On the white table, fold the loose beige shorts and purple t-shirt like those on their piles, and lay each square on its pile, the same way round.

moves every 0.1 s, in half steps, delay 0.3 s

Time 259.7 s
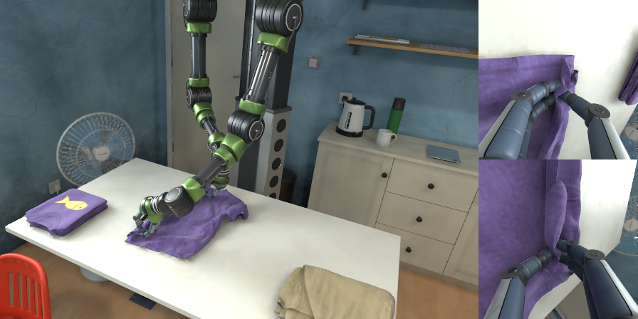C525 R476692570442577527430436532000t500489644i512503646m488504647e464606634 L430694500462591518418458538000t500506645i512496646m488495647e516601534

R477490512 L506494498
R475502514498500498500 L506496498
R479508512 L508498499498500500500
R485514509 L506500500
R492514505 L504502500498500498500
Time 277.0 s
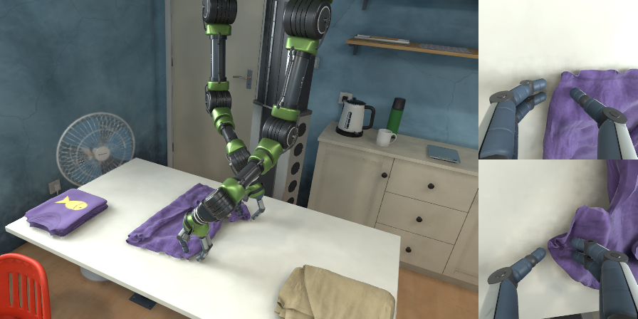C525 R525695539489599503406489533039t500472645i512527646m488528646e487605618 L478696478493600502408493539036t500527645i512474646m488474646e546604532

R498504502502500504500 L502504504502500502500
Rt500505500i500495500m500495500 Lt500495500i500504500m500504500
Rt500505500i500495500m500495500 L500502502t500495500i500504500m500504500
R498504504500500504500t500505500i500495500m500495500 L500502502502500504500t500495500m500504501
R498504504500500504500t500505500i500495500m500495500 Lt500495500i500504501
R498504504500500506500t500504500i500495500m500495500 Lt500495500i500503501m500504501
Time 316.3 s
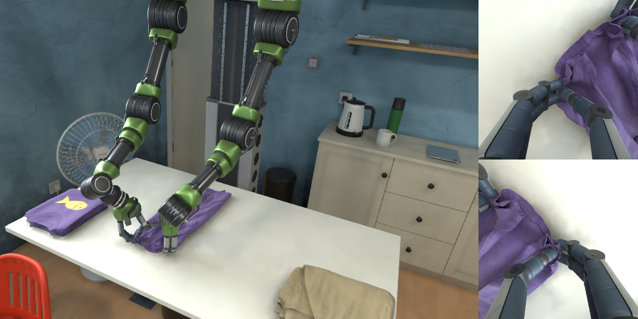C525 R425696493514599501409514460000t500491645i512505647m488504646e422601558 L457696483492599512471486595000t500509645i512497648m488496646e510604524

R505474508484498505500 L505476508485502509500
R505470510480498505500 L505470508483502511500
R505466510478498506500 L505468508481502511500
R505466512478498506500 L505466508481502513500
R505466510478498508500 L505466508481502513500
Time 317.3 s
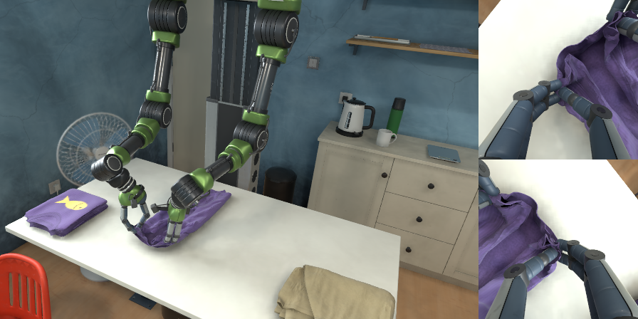C525 R426685496507597478410497457000t500491644i512505647m488504646e429612582 L458686484478597491474503596000t500509645i512497648m488497646e523613542

R502490504 L502490502
hold
hold
hold
R502494504498500500500 L502496504498500500500
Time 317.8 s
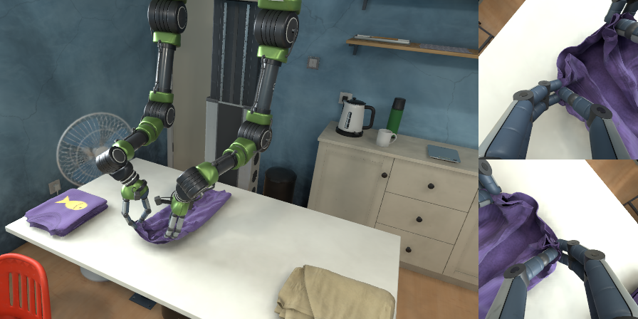C525 R426683496506596471410492457000t500491644i512505647m488504646e430614587 L458682485474595486475508596000t500509645i512497648m488497646e525614546

R502490506496498500500 L502490506496502502500
R503482508492498501500 L505484508494504504500
R503478512490496503500 L505476510492504507500
R505470514486494503500 L507470512489506509500
R505466516484492503500 L507464514487506511500
R507460520480490503500 L509460515483508513500
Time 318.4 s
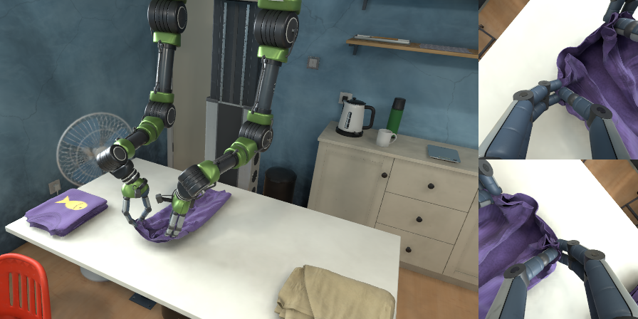C525 R427680497506595468411490456000t500491644i512505647m488504646e431614590 L459680485472595483476510597000t500509645i512497648m488497646e527615548

R508456522478490504500 L511456519483510513500
R510454525476490504500 L514454523481512515500
R510456527474490504500 L514454525481512515500
R512456527474488506500 L516458527479512516500
R512458529476488506500 L516460527479512514500
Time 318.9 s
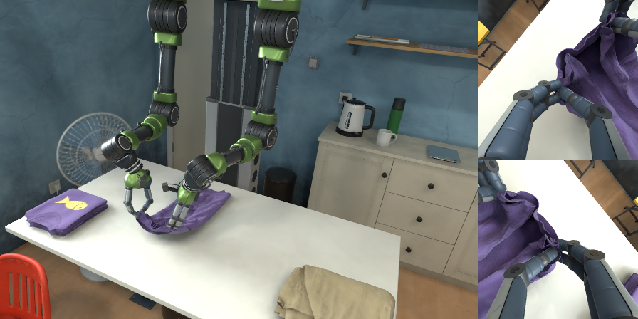C525 R428672500506590456414482452000t500491644i512505647m488504646e433616599 L460672488463589475480518596000t500509645i512497648m488497646e533616557

R512460529476488508500 L516462527479512512500
R512462531476488508500 L516462529479512512500
R514464533477486510500 L516464531479512512500
R515466535478486508500 L516466533479512512500
R517470535480488507500 L516468533481512511500
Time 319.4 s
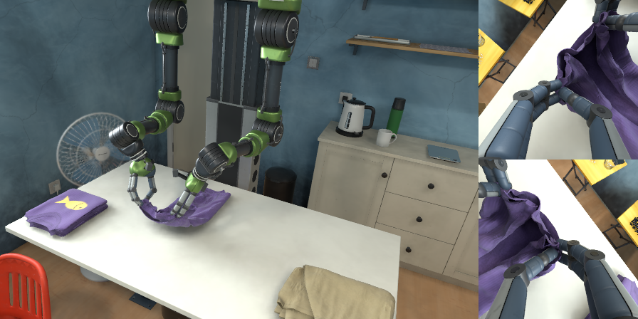C525 R430664505506581442419470450000t500491644i512505647m488504646e437616612 L463664493452581467486530594000t500509645i512497648m488497646e540616567

R514474533480490507500 L516472531483512509500
R512478529482492507500 L514478527484510507500
R510482523486492505500 L512482523486508507500
R507486520490494503500 L509486517490506505500
R507490514492494503500 L507490514492504505500
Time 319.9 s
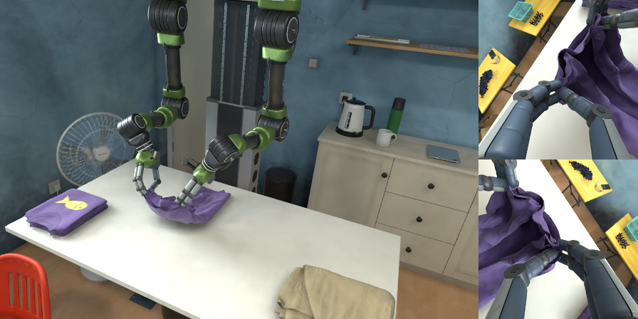C525 R433658511507573431425458448000t500492644i512505647m488504646e440615623 L466658499444573461491542590000t500509645i512497648m488497646e546614577

R505494510
L502498506
hold
hold
hold
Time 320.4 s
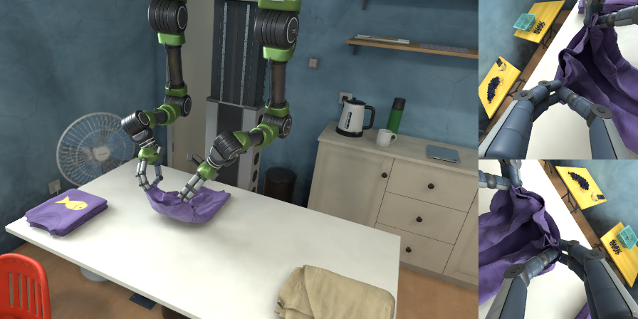C525 R434656514508569428428454448000t500492644i512505647m488504646e441614627 L467656501440569459493546588000t500509645i512497648m488497646e548613581

hold
B497500500
B487500500
B472500500
L505496508 B457500500
B446500500
B439501500
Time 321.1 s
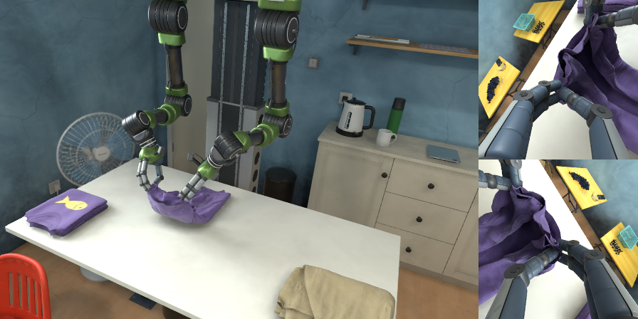C525 R436657517508569428428455448000t500492644i512505647m488504646e444614632 L469657505441569459493546589000t500509645i512497648m488497646e551613586

B437501500
B438501500
B443500500
B452500500
B464500500
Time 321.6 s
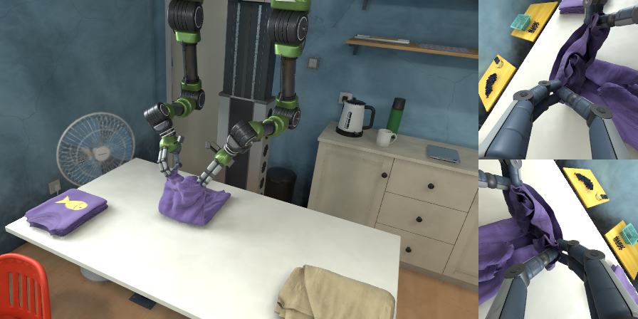C525 R449655544508569428428454448000t500492644i512505647m488504646e454614654 L482656532440569459492546588000t500509645i512497648m488497646e561613608

B477500500
hold
hold
hold
hold
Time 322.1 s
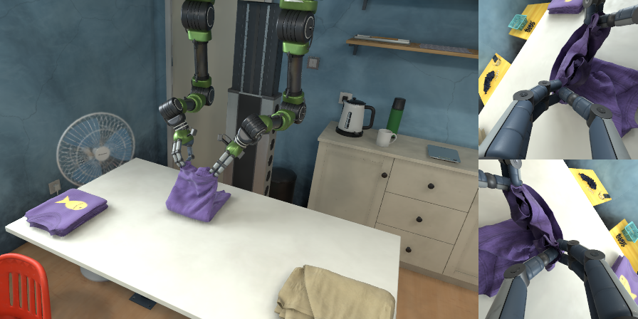C525 R457655562508569428428454448000t500492644i512505647m488504646e464614674 L490655550440569459492547588000t500509645i512497648m488497646e571613628

hold
hold
hold
hold
hold
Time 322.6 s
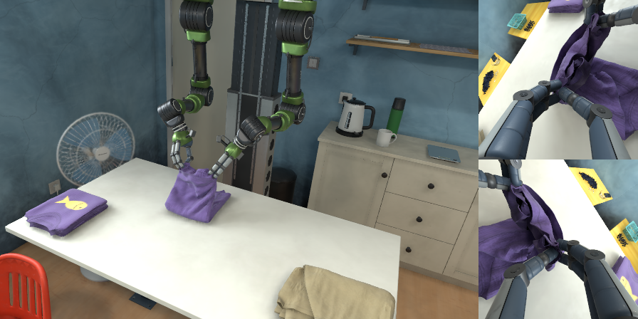C525 R456656561508569428428454448000t500492644i512505647m488504646e464614674 L489656548440569459492546588000t500509645i512497648m488497646e571613628

hold
hold
hold
hold
hold
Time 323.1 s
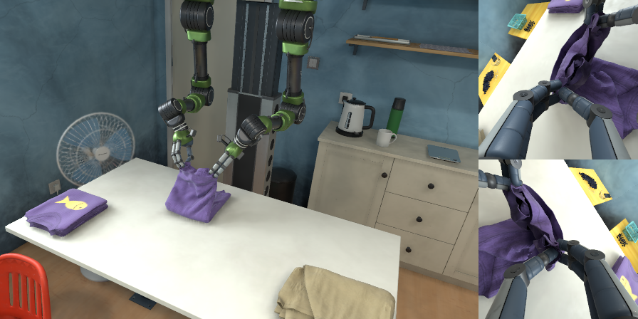C525 R457656561508569428428454448000t500492644i512505647m488504646e464614674 L489656548440569459492546588000t500509645i512497648m488497646e571613628

R502500504 L502500502498502500500
R502502504498498502500 L502502504
R503504508496496504500 L502504506494504500500
R505504510494494506500 L505506508492506499500
R507506514495492508500 L507508512490508499500
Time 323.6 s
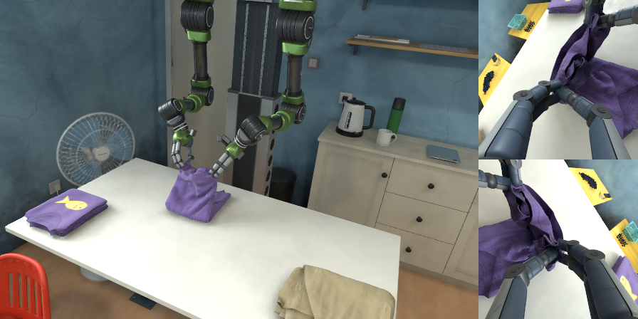C525 R457656561508569428428454448000t500492644i512505647m488504646e464614675 L490656548440569459493547588000t500509645i512497648m488497646e571613628

R509510515493490511500 L507510514488510499500
R509514519491488511500 L509514515486512499500
R510518521489486513500 L509516517484512499500
R510520523489486513500 L511520517484514499500
R512524523489486515500 L511522519482514499500
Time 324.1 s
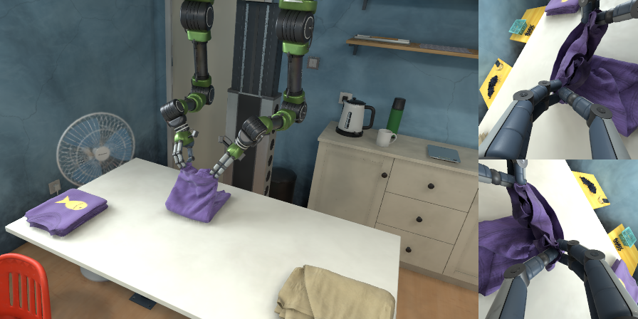C525 R458658563508566426434448446000t500492644i512505647m488504646e464613679 L491658550438566458498553585000t500509645i512497648m488497646e573612631

R512524525489486515500 L511524519482514499500
R512526525489486515500 L511526519482514499500
R512526525489486515500 L509528519482514499500
R512528525491486515500 L509528519482514499500
R512530525491486515500 L511530519482514497500
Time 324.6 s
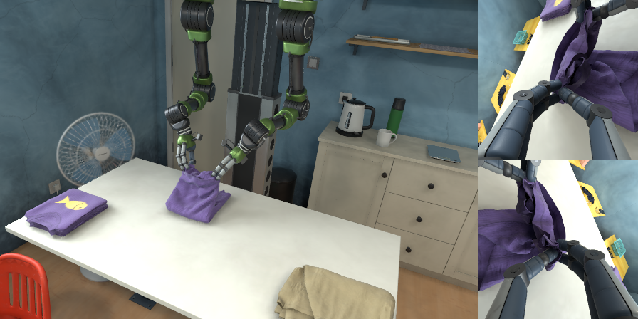C525 R460662568510561422445438444000t500492644i512505647m488504646e465611685 L493662554434561456506562578000t500509645i512497648m488497646e577610635

R512532525491486515500 L511530519484514495500
R514534527493486517500 L512534521483512493500
R514536527493488517500 L512536523483512493500
R514538527493488519500 L512540523483512493500
R512542527493488519500 L514542521483514493500
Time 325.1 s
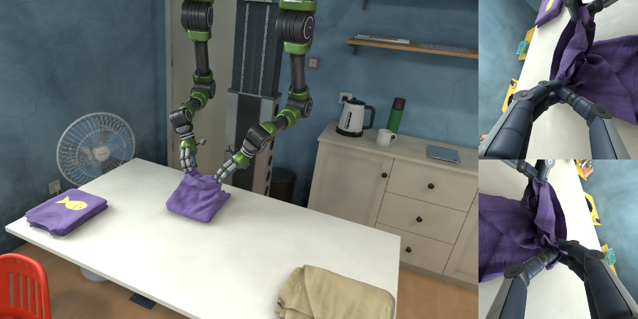C525 R463668573511557419458429444000t500492644i512505647m488504646e465609691 L495668557431557455515571569000t500509645i512497648m488497646e580608639

R512542527493486519500 L514544523483514493500
R512546529495486516500 L514544523483514493500
R512544527495486514500 L512542521483512493500
R510542523497488514500 L509540519485512493500
R509536519497490512500 L509536515490510495500
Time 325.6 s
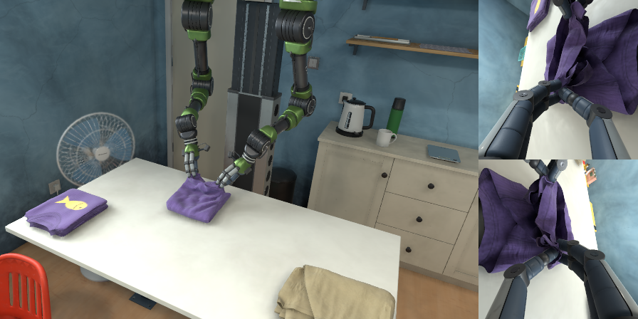C525 R465676578512555417471423444000t500492644i512505647m488504646e463607695 L497676561430555455523577559000t500509645i512497648m488497646e583607640

R507532516499492510500 L507532514492508495500
R505524514499494508500 L507526512494506496500
R503518510 L505520508496506496500
R502512506500496504500
hold
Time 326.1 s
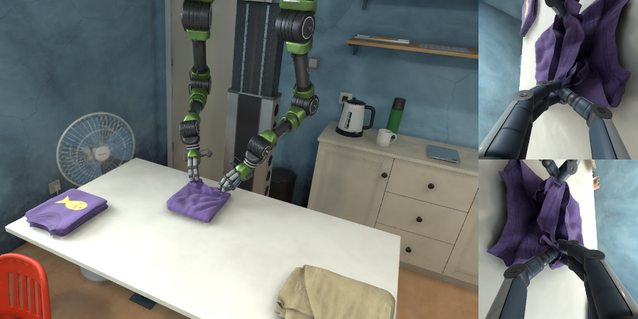C525 R467684582513554417483419444000t500492644i512504647m488504646e460606698 L499684565429554456531581550000t500509645i512497648m488497646e587606640

hold
R500500500500500500500
hold
hold
hold
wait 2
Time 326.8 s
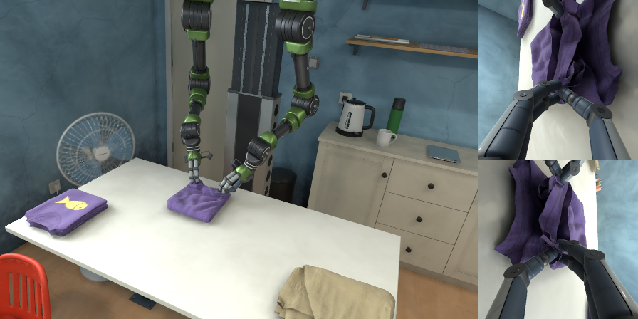C525 R467686583514554417485419444000t500492644i512504647m488504646e459606698 L499686566428555457532581549000t500509645i512497648m488497646e586606639

L500502500
L500502500498500500500
hold
L500500500
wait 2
R502500502502500500500 L500500502502498500500
R502500506504502498500 L502500506504498498500
R503502508508504497500 L505502510508496495500
R503504512510504495500 L507502512510496495500
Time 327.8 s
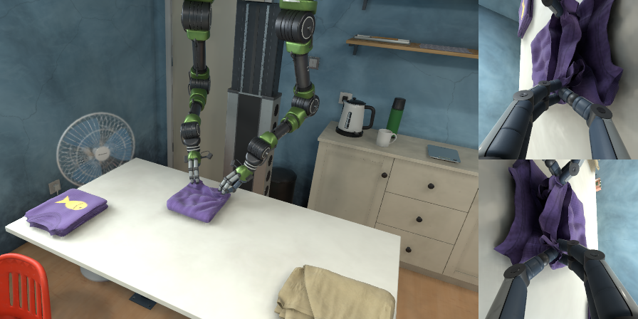C525 R467686583514554417485419444000t500492644i512504647m488504646e459606698 L499686565428554456532582548000t500509645i512497648m488497646e587606639

R505504512512504495500 L509504513512496493500
R505504514514504495500 L509504513514494493500
R505504514514506495500 L509504513514494493500
R505504514514506495500 L509504513514494493500
R505504512510504495500 L507504512512496495500
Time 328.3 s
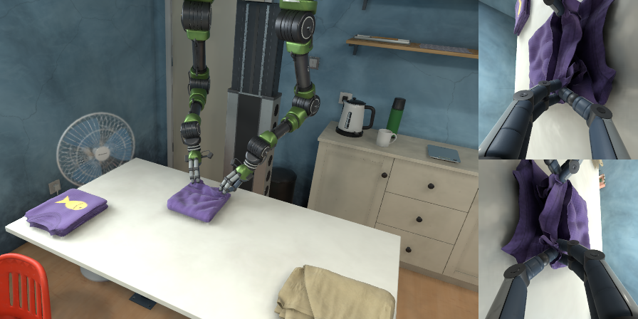C525 R468686584513558420482422440000t500492644i512504647m488504646e459606698 L500686567431558457533578553000t500509645i512497648m488497646e587606639

R505502508508502497500 L505502510508498495500
R502502504
hold
R500500502502500500500
hold
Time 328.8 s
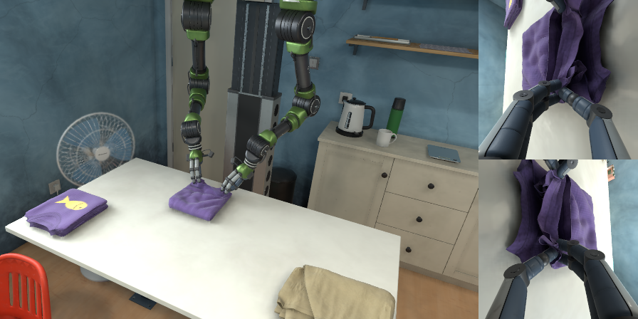C525 R469687587513564424477428435000t500492644i512504647m488504646e458606697 L502687570435565460535572560000t500509645i512497648m488497646e588606639

hold
R500500500
hold
hold
R500502498
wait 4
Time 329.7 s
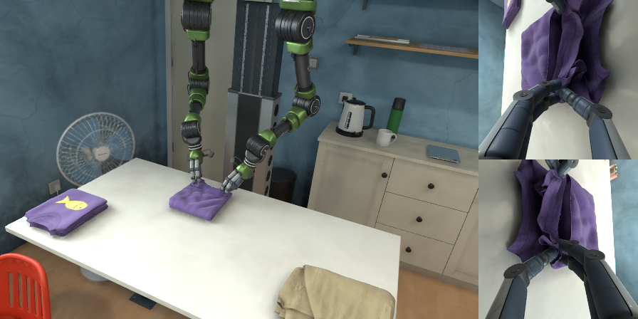C525 R469688587513565425477429434000t500492644i512504647m488504646e458606697 L502687570435565461535571561000t500509645i512497648m488497646e588606639

hold
Rt500524487i500478488m500482490 L500500500502498500500m500518490
R500498500502502498500t500516492i500486492m500490494 Lt500483491i500514492m500510494
R498498500504502498500t500500498i500503497m500504498 L500500500504498498500t500499498i500497497m500495499
R498498500506502498500t500489501i500514499m500515500 L500500500506498498500t500511501i500485499m500484501
R500498500508502497500t500486502i500515500m500516501 L500500500508498495500t500514501i500483499m500483501
R500498500510502497500t500486502i500515500m500514501 L500498502510498495500t500513501i500485500
R500498502512502495500t500494501i500506500m500506501 L502498502512498493500t500505500i500493500m500494500
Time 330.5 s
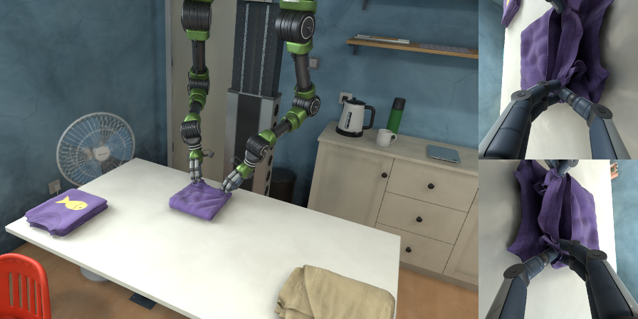C525 R469687587513566426476430433002t500490643i512509646m488508645e459607696 L502687570436566461535570562001t500510644i512493646m488492645e587606638

R500498502514502495500t500499500m500501500 L502498502514498493500i500498500m500499500
R500498504516502495500 L502500502514498493500
R502498504516504495500t500506498i500496499m500496499 L502500504514498493500t500496499i500503500m500504499
R502500506516504495500t500510497i500493498m500493498 L502500506513498491500t500492497i500506498m500507498
R502500506516504495500t500510497i500493498m500492498 L502500506513496491500t500490497i500507498m500508498
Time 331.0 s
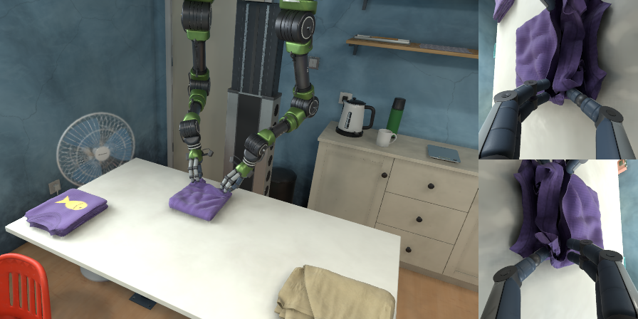C525 R469687587514572432473436428025t500478645i512521646m488520646e459608694 L502687571440572466537563568025t500522645i512479646m488480646e585607637

R502500506516504495500t500506498m500495499 L502498506515496491500t500494498i500505499m500505499
R503498508518504493500t500501500i500498500m500498500 L502498506518496493500t500499500i500501500m500501500
R503498510518504493500t500498501i500500501m500501501 L505500510517494491500t500502502i500500501
R503498510520504493500t500497502i500502502m500502501 L505500512517494491500t500503502i500499501m500499501
R505500512520506493500t500497502 L507500514517494491500i500498501m500498501
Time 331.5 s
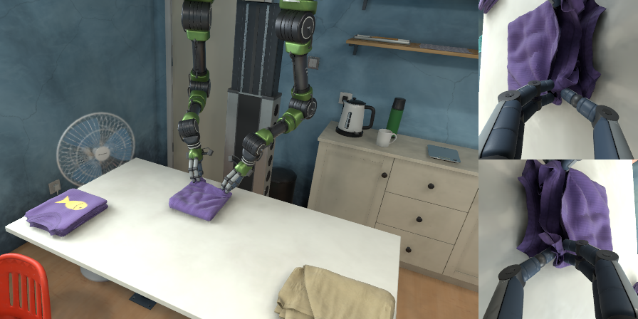C525 R469687589515578440469446422008t500488642i512514644m488513645e460609691 L503687572445578472538554575009t500513642i512486645m488487645e583609635

R507500514520506493500 L507500514517494491500t500502501
R507500516518506493500m500501501 L507500516517496491500m500499501
R507500516516504493500 L507500518518496493500t500506501i500496501m500494501
R507498520514504495500t500499500 L510498521514498493500t500505501
R510496521510502497500 L512496523510498495500
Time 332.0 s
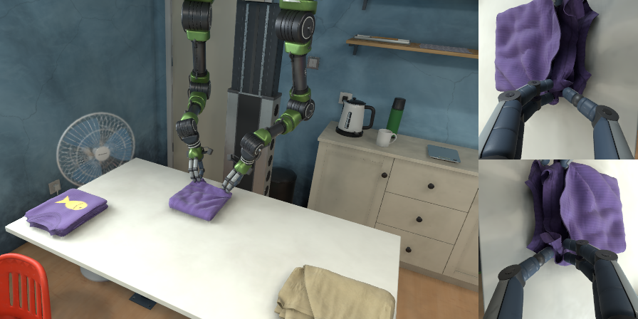C525 R470687591517585450463458417013t500485645i512516646m488515646e460610688 L504688574451585480538542582014t500516645i512484646m488485646e580610633

R510494525508502497500 L514494525508498495500
R510492525508500497500 L514492527506498496500
R510490523508500497500t500495501i500504500m500504500 L512488525506500496500
R507486518506500500500 L510486521506500496500
R505484512m500504500 L505484514502500498500
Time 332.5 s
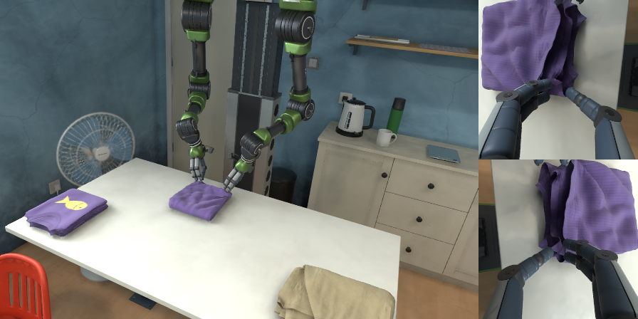C525 R472687596518588456460466415015t500484645i512516646m488515646e460610689 L507687579455588485538534586023t500521646i512481646m488480647e581610634

R502482506500500502500 L503482508
R500476502498500502500 L500476502496500502500
R500470500494500502500 L500470500494500502500
R500464500494500502500 L500466500494500502500
R500464498494500502500 L500464500494500502500
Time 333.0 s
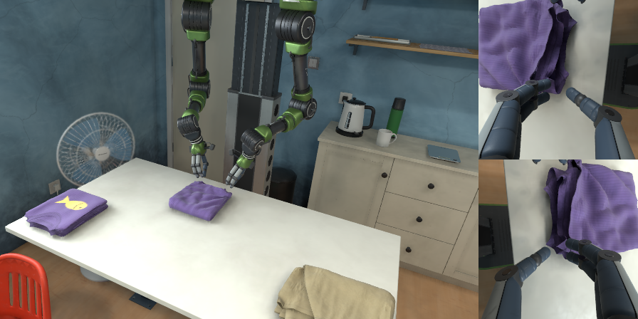C525 R473684598518589458460467414023t500479646i512520646m488520647e460609691 L508684582456589486539532586023t500521646i512481646m488480647e583609635

R500466498496500502500 L500466500
R500472498496500502500 L500470500496500502500
R498476496 L500478500
R498482498 L500482498
R500488498498500500500 L500490498498500500500
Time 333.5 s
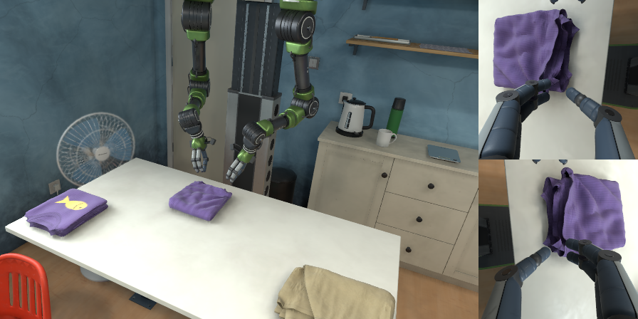C525 R473677598517588455461464415023t500479646i512520646m488520647e459608693 L508677582455588483538536585023t500521646i512481646m488480647e586607636

hold
hold
R500500500
hold
hold
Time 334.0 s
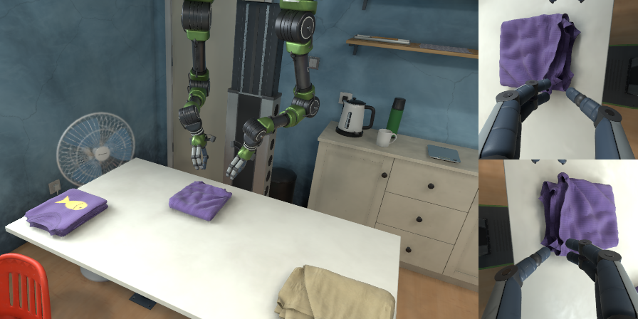C525 R473674597516587454461463416023t500479646i512520646m488520647e459608694 L508675581455587482538537585023t500521646i512481646m488480647e586607637

R498500494t500493500i500507500m500507500 L496498494t500507500i500493500m500494500
R493500486498500500500 L493498486498500500500
R488500475498500502500 L488500477
R485500465496500502500m500502500 L484502467496500500500
R481500455496500504500 L479502457496500500500
R476502448496500504500 L474502448494500500500m500499500
R471502436494502504500 L469502438492498503500
R467504428494502504500 L465502430492498503500
